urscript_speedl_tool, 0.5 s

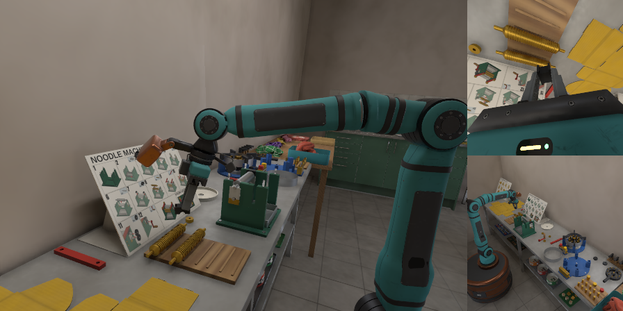R -106 291 684, -25 97 -7, 24 -1 -97, 25. Base. Camera 455, 2 21 98, 100 -8 0

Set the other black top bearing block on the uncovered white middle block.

speedl(in_tool([0.167, -0.172, -0.172, 0.17, -0.01, 0.64]), a=5)
rq_move(255)
set_base([0.000, 0.000, 0.000])
